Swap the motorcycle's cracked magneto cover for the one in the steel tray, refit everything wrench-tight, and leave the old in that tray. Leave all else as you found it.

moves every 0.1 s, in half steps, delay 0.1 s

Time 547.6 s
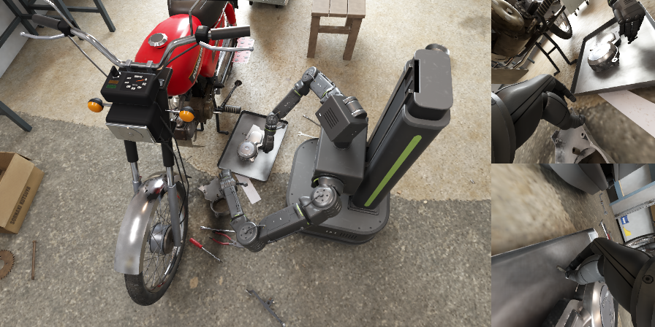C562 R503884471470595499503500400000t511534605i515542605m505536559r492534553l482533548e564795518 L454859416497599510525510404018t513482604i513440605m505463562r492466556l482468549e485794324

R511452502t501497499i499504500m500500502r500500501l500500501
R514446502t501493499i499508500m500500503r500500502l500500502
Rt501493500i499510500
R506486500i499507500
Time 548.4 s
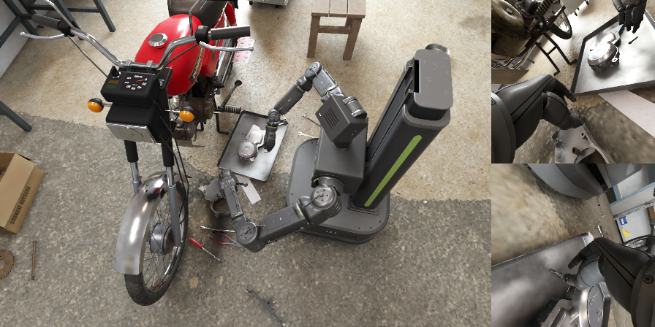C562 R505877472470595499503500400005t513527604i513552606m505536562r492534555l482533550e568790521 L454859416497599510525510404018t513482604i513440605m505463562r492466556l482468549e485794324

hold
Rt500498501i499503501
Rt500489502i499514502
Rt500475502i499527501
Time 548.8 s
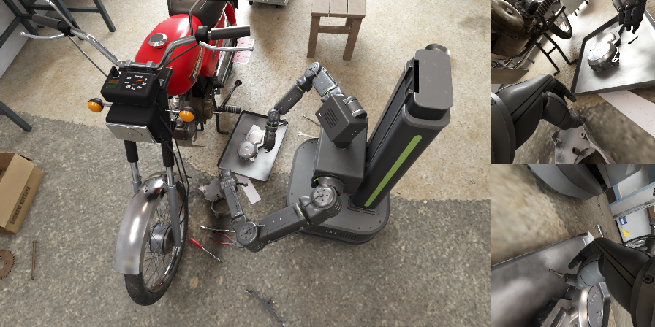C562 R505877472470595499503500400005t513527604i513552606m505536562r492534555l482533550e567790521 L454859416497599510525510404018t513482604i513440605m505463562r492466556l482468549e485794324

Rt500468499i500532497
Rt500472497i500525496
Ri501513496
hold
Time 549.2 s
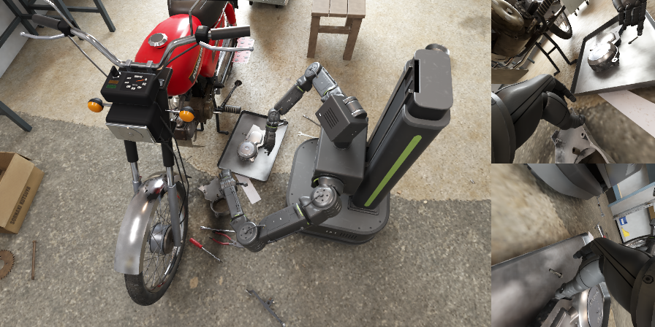C562 R505877472470595499503500400051t512497605i512584606m505536562r492534555l482533550e567790521 L454859416497599510525510404018t513482604i513440605m505463562r492466556l482468549e485794324

hold
hold
Ri500499501
Rt500509501i499489500
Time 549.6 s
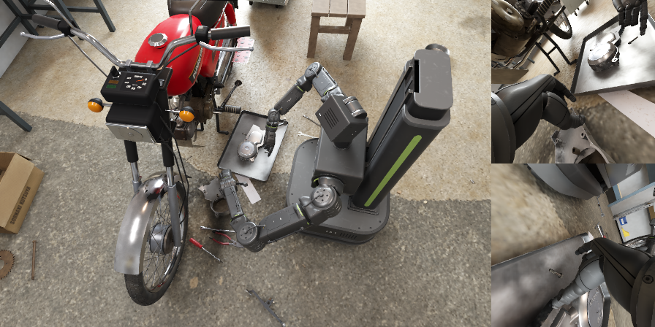C562 R505877472470595499503500400062t512489603i513590603m505536562r492534555l482533550e567790521 L454859416497599510525510404018t513482604i513440605m505463562r492466556l482468549e485794324

Rt501512497i500481491
Rt500515491i500484489
Rt500512487i501490488
Rt500510490i501491495
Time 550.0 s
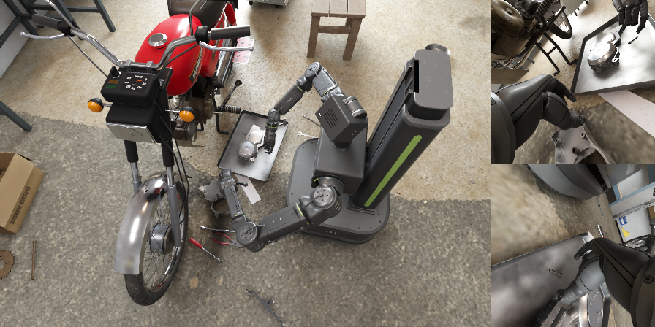C562 R505877472470595499503500400043t513499603i513574600m505536562r492534555l482533550e567790521 L454859416497599510525510404018t513482604i513440605m505463562r492466556l482468549e485794324

Rt501511494i501490498
Rt501511498i501489500
Rt501511499i500495500
Rt501509500i501495500
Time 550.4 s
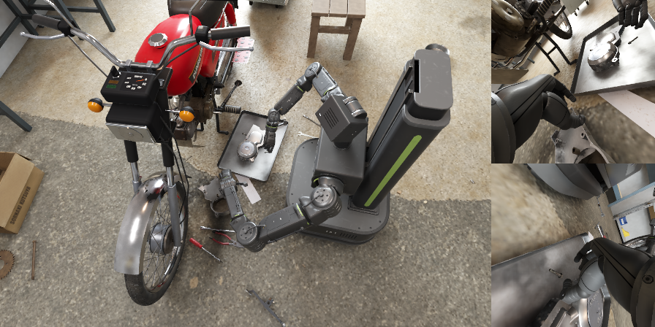C562 R505877472470595499503500400021t514515591i514561592m505536562r492534555l482533550e567790521 L454859416497599510525510404018t513482604i513440605m505463562r492466556l482468549e485794324

Rt500502500i501497499
Rt500506497i502487494m500500498r500500499l500500499
Rt500497500i500498500m501500500r500500501l500499500
Rt500501500m500500501
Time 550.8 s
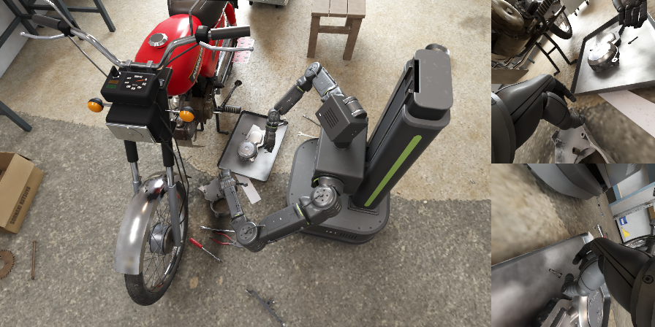C562 R505877472470595499503500400010t514523590i515554590m505536562r492534555l482533550e567790521 L454859416497599510525510404018t513482604i513440605m505463562r492466556l482468549e485794324

Rt501506498i501496499m500500501r500499500l501500500
Rt502517492i503485492m500500498r500500497l501501498
Rt500501500i499500500m500501500r500500499l500501500
Rt499495503i498508504m500500501r500500501l500500501
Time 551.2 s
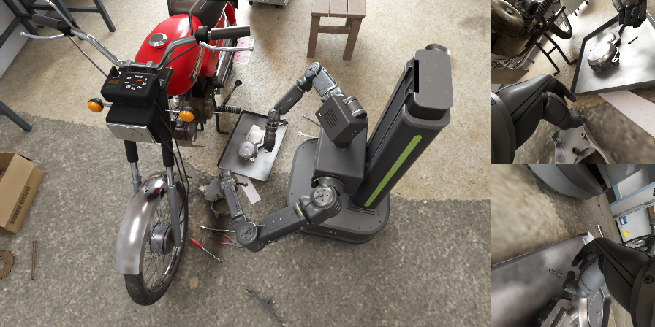C562 R505877472470595499503500400000t515530588i516546588m505536562r492534555l483533549e567790521 L454859416497599510525510404018t513482604i513440605m505463562r492466556l482468549e485794324

hold
Ri499505502
Rt500498500
hold
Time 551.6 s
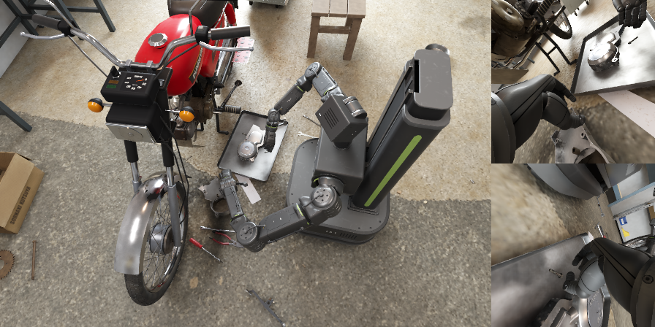C562 R505877472470595499503500400008t514525591i515554592m505536563r492534556l482533550e567790521 L454859416497599510525510404018t513482604i513440605m505463562r492466556l482468549e485794324

R500504500501498498500
R500510500501494498500
R499518502500492497500
R499522502500490497500
R497526500500488497500
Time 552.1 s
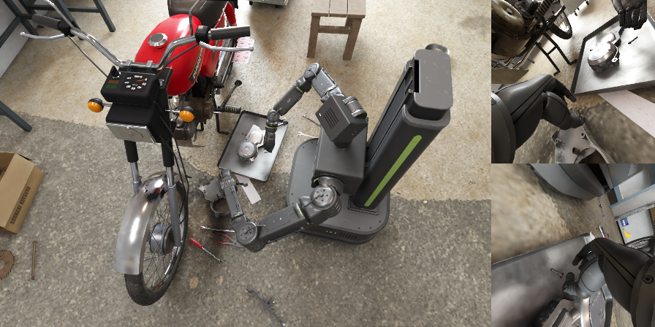C562 R505879472471596498506500400008t514525590i515554592m505536563r492534556l482533550e566791520 L454859416497599510525510404018t513482604i513440605m505463562r492466556l482468549e485794324

R497526500503488497500
R497528500503488497500
R497526500501490496500
R497522500500490497500
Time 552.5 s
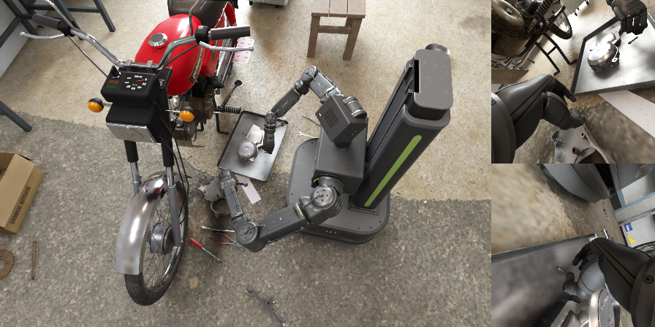C562 R505883472473596497512500401008t514524590i515554592m505536563r492534556l482533550e563794518 L454859416497599510525510404018t513482604i513440605m505463562r492466556l482468549e485794324

R497516500
R499510502
R499504502500498500500
hold
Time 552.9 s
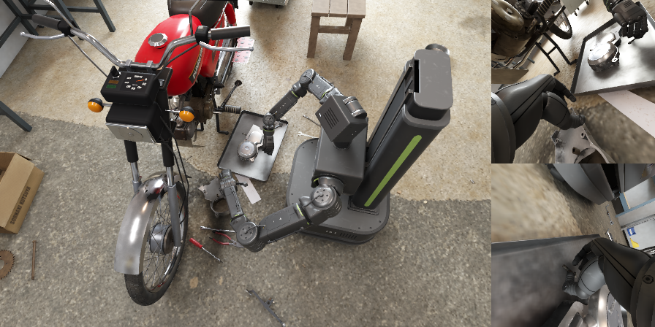C562 R504887472475597495517500401008t514524590i515554592m505536563r492534556l482533550e561797517 L454859416497599510525510404018t513482604i513440605m505463562r492466556l482468549e485794324

hold
hold
R500500500500498500500
R501504498497496500500
R501508498496494499500
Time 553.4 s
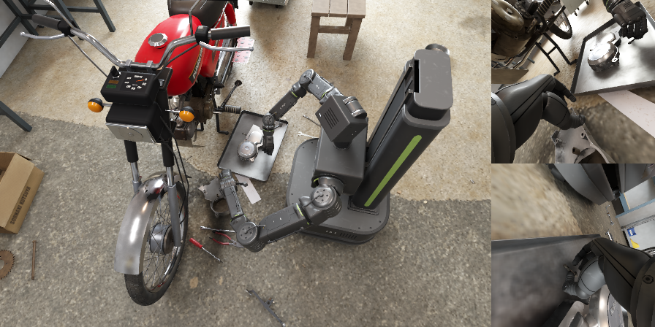C562 R504887472475597495518500402008t514524590i515554592m505536563r492534556l482533550e561797517 L454859416497599510525510404018t513482604i513440605m505463562r492466556l482468549e485794324

R501510498
R500510500496496499500
R500508500
R500506500
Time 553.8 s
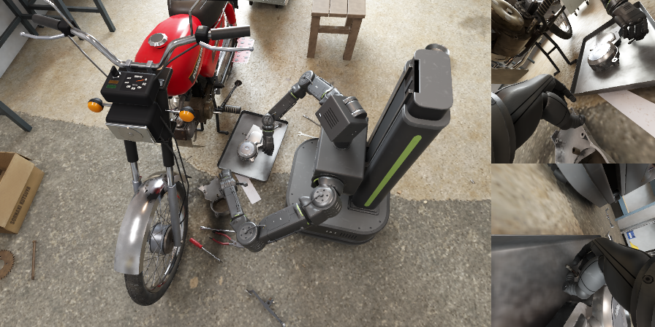C562 R504889472476597492520497402008t514524590i515554592m505536563r492534556l482533550e560799516 L454859416497599510525510404018t513482604i513440605m505463562r492466556l482468549e485794324

R500506500
R500506500
R500498500
Rt500500501
Ri500501501
hold
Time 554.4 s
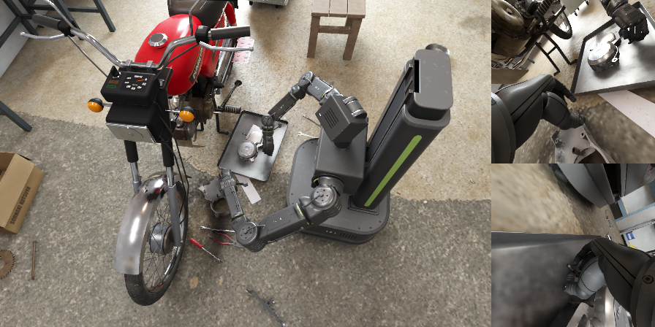C562 R504889472476597491521496402008t514525590i515554591m505536563r492534556l482533550e560799515 L454859416497599510525510404018t513482604i513440605m505463562r492466556l482468549e485794324

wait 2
Rt500503500i500497500
R500500500t500504500i500495500
hold
Ri500495500
Rt500501500i500495500
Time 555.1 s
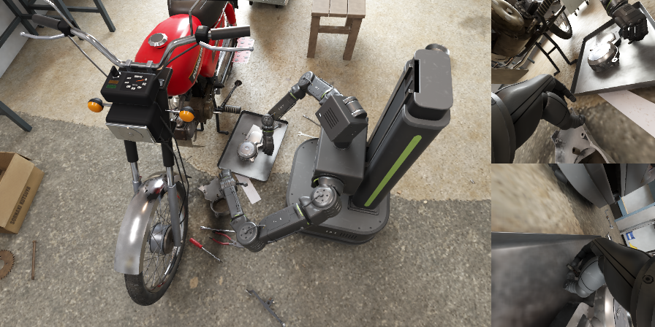C562 R504889472476597491521496402004t514528590i515551592m505536563r492534556l482533550e560799515 L454859416497599510525510404018t513482604i513440605m505463562r492466556l482468549e485794324

Rt500502500
Rt500503500i500495500
Rt500504500
Rt500504500i500496500
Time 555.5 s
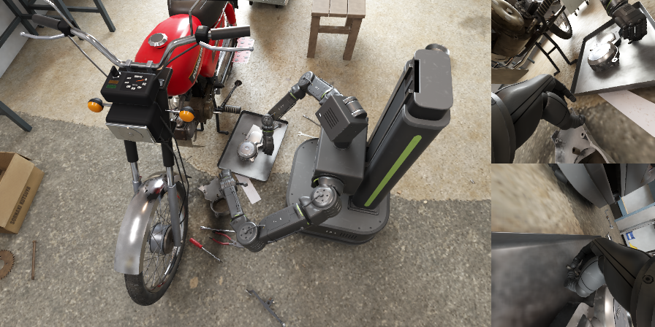C562 R504889472476597491521496402000t514530590i516546591m505536563r492534556l482533550e560799515 L454859416497599510525510404018t513482604i513440605m505463562r492466556l482468549e485794324

Rt500501499i500499499m500500499r500500499
Rt501503497i501497497m500500497r500500498l500500498
Rr500500497
Rt501504498i501495498m500500497
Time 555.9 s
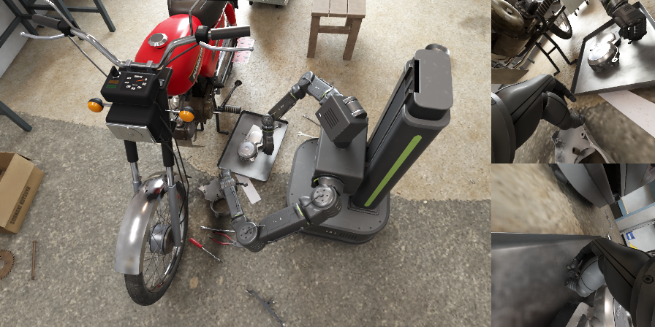C562 R504889472476597491521496402000t514531590i516545591m505536561r492534555l482533550e560799515 L454859416497599510525510404018t513482604i513440605m505463562r492466556l482468549e485794324

Rt500503499i500496499m500500497r500500498l501500498
Rt500502500i500497500r500500498
Rm500500498l500500498
Rr500501499l500501499
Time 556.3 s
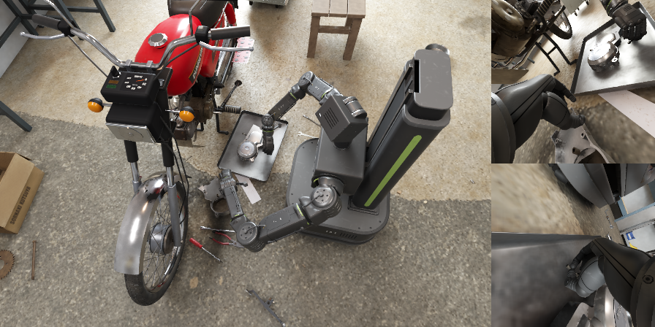C562 R504889472476597491521496402000t515531590i516544591m505536558r492534552l483533547e560799515 L454859416497599510525510404018t513482604i513440605m505463562r492466556l482468549e485794324

Rt500503499r500501499
Rt501504498i501497498l500501499
Rm500501499r500501499
R500498500t501505498i501496498m500501498r500501498l500500499
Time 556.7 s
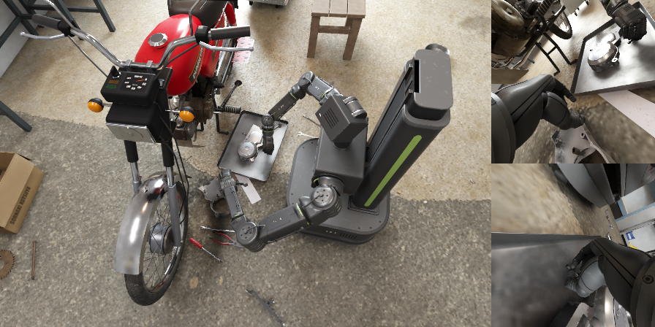C562 R504889472476597491521496402000t515531590i516544591m506536557r492534551l482534546e560799515 L454859416497599510525510404018t513482604i513440605m505463562r492466556l482468549e485794324

Rl500500499
R500494500t500504499
R500490500t500502499i500498499
R500484500m500500501r500500501l500500501
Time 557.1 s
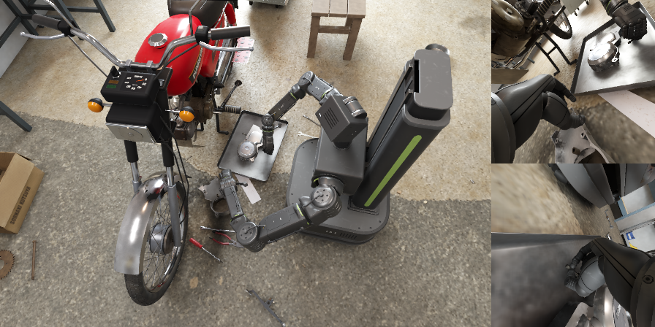C562 R504889472476597491521496402000t515531590i516544592m506537555r492535549l482534545e560799515 L454859416497599510525510404018t513482604i513440605m505463562r492466556l482468549e485794324

R500486500
Rm500499502
R500496500
hold
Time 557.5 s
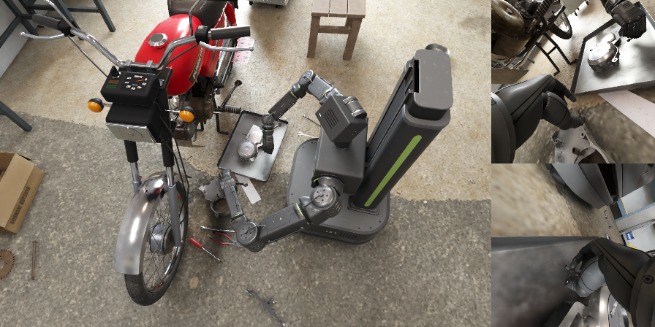C562 R504887472476597491521496402000t515531590i516544592m506536557r492535550l482534546e561798516 L454859416497599510525510404018t513482604i513440605m505463562r492466556l482468549e485794324

hold
R500494500
R500472500 Lt500496500i500504500
R500446497499500502500
R495422490495498512500 Lt500496500i500504500
R490414484492494522500 Lt500499500i500501500
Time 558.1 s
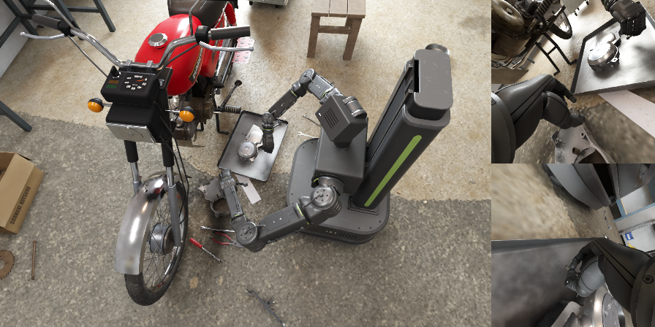C562 R504885472476597491521496402000t515531590i516544592m506536557r492535550l482534546e562796517 L454859416497599510525510404015t513480604i513441605m505463562r492466556l482468549e485794324

R486426477488492532500 Lt501487496i502513496m500500499r500500499l501499500
R483446471486490538500 Lt500499500i500502500m500500501r500501500
R481464470484490542500t500503499i500497498 Lt501490497i501510497m500500499r500500499
R481474470483490544500i500496498m500501499 Lt502478490i503521490m500500498r500500498l500500498
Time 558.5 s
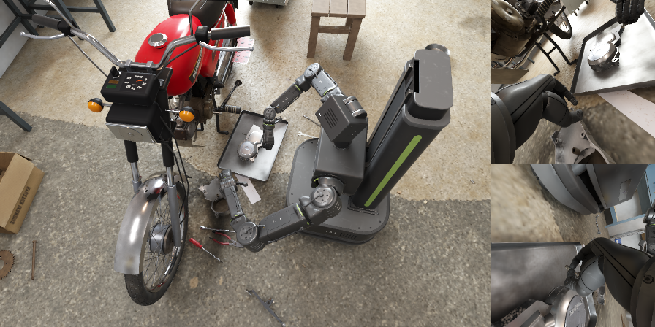C562 R502871468461591485525494403000t515531590i516544592m506536557r492535550l482534546e567791520 L454859416497599510525510404002t513472603i514450603m505464562r492466555l482467549e485794324

R481478470483490544500t501504498l500500499 Lt500499500i500501500m500499500r499500500l500500501
R480480469483490544500t501504499m500501498r499500499 L502496501t499510504i498489504m500500501r500500501
R478482467484490542500t501502499i501497498m500500499 L514484512502494494500t499511504
R478482467486490543500t500502499m500500501r499500500l501500500 L527468524505488486500
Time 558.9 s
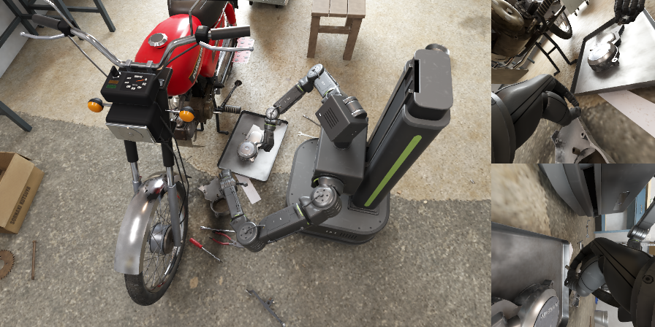C562 R498866462442577473533492406000t515531590i516544592m506537556r492535550l482534545e571793520 L454859416497599510525510404000t513469603i514452604m505463562r491466555l482467550e485794324

R480484469485490545500r500500501l501500501 L544448538507480477500
R480484469483490544500 L556436549509474471500
R480484469483490544500 L563428555511470467500
R477482469483490544500 L566428558511470467500
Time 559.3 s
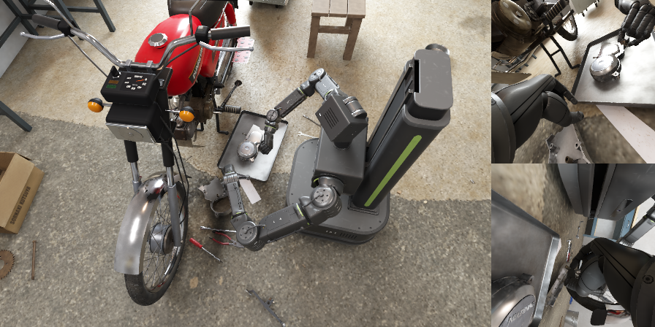C562 R494863457427557463541493409000t515531590i516544592m506537556r491535550l482534545e573799518 L461852421507599513535510407009t512476605i513446605m505463562r492466556l482467550e485794324

R478484467485490545500 L566442561509474468500
R478484467485490545500 L568462562508480475500
R478484467486490543500 L562488560506488484500e499520544
R478484470486492541500 L556506554504494493500
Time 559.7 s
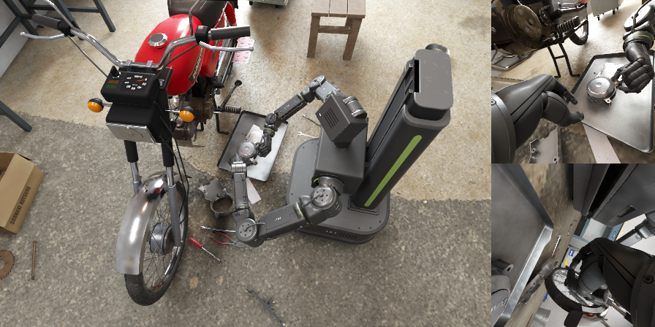C562 R489859451418533454548495412000t515531590i516544592m506537557r491535550l482534546e573807513 L472842432522595521551507414009t512476605i513446605m505463562r492466556l482467550e484795329

R481486473487492536500 L552520550
R484490478489494528500 L547524546
R491492486494496519500 L538522539
L529516531
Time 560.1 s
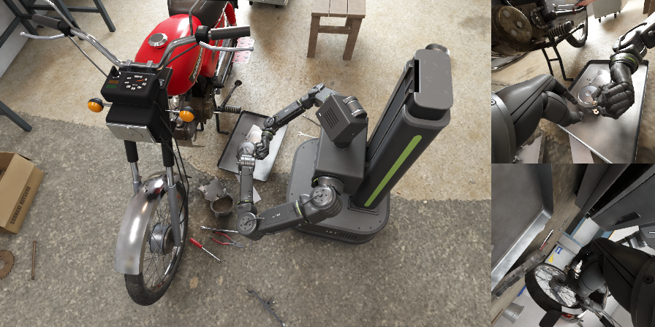C562 R486856446416511448553499415000t515531590i516544592m506537557r491535550l482534546e572814508 L481844441525594523553506416009t512476605i513446605m505463562r492466556l482467550e485800336

L517508517
L509504508
R500500500
hold
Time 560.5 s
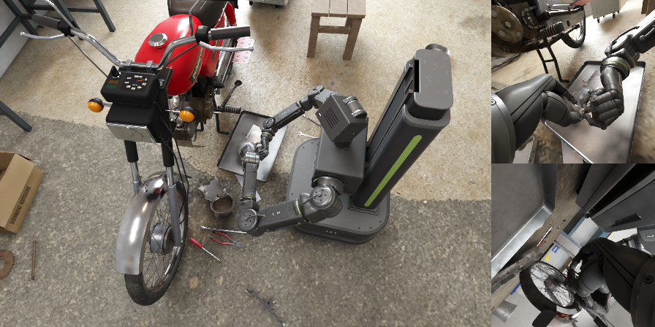C562 R485856445415507447553500415000t515531590i516544592m506537557r491535550l482534546e572815507 L485847445525594523553506416009t512476605i513446605m505463562r492466556l482467550e486802340

L500498500
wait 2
L500504500t500498500i499501500
L502508501
L503512503i500501500
L503512503
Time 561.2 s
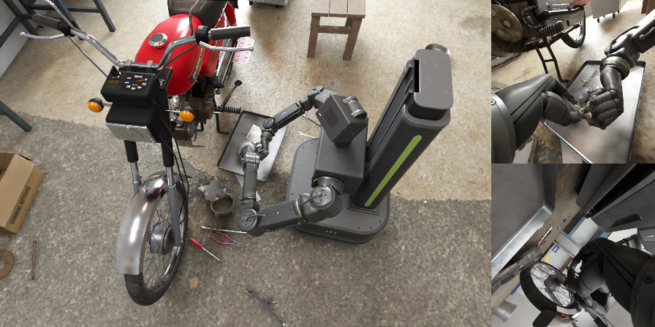C562 R485856445415507447553500415000t515531590i516544592m506537557r491535550l482534546e572816507 L485847445525594523553506416007t512475605i513446606m505463562r492466556l482467550e486803340

L503512503
L503510503
hold
L502504501
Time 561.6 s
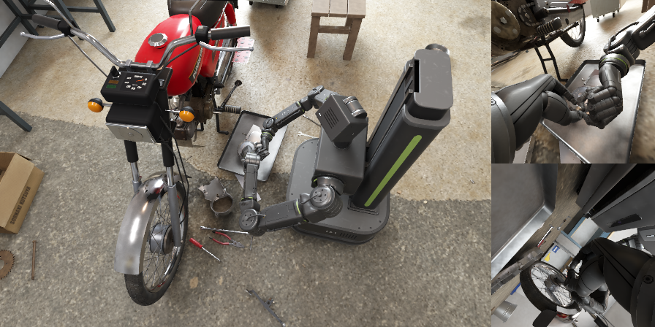C562 R485856445415507447553500415000t515531590i516544592m506537557r491535550l482534546e572816507 L485850446525594523553507416006t512474605i513447606m505463562r492466556l482467550e487804341

hold
L500500500
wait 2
Lt500494500i500506500
hold
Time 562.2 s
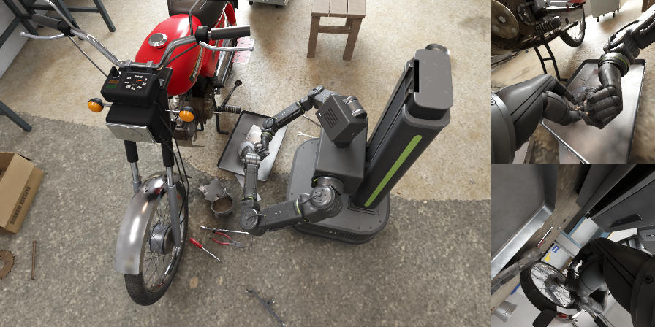C562 R485856445415507447553500415000t515531590i516544592m506537557r491535550l482534546e572816507 L486850446525594523553507416006t512474605i513447606m505463562r492466556l482467550e487804341

Lt500494500i501506500
Lt500499500i501505500
L500498500t501495498i501506498r500500499l500500499
Lt501491496i501509496m500500497r500500497l500500498
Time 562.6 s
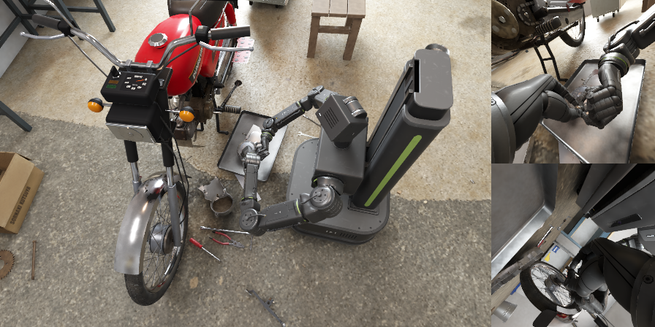C562 R485856445415507447553500415000t515531590i516544592m506537557r491535550l482534546e572816507 L486850446525594523553507416000t512470605i513451606m505463562r492466556l482467550e487804341

hold
Lt501489497i502509497l501500498
Lt501490498m500500497r500500498l501500498
Lr500500498
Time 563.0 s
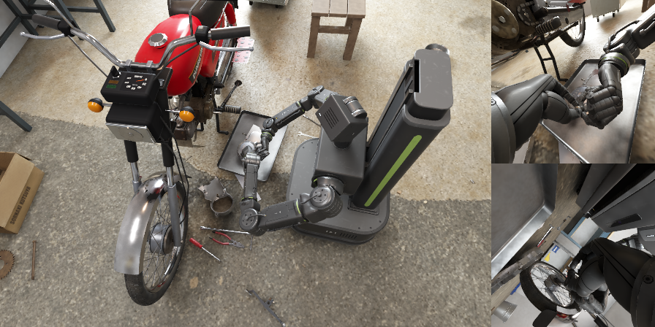C562 R485856445415507447553500415000t515531590i516544591m506537557r491535550l482534546e572816507 L485850446525594523553507416000t513470604i514453605m505463560r492466553l482467548e487804341

Li501509497m500500497r500500498l500500498
hold
Lm500500497r500500498l500500498
hold
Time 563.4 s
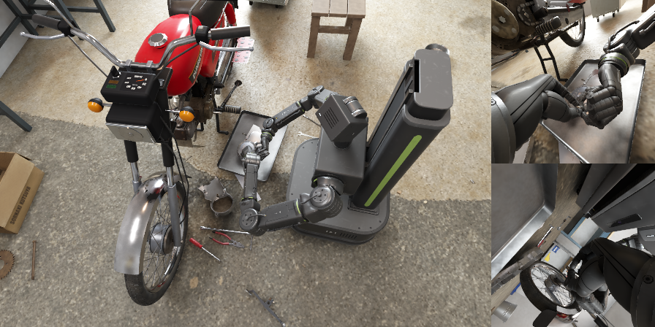C562 R485856445415507447553500415000t515531590i516544591m506537557r491535550l482534546e572816507 L485850446525594523553506416000t513469605i514453606m505463557r492466551l483467546e487804341

hold
Rt501501499i500499499
Rt500501500i500499500
Rt500499500i500501500
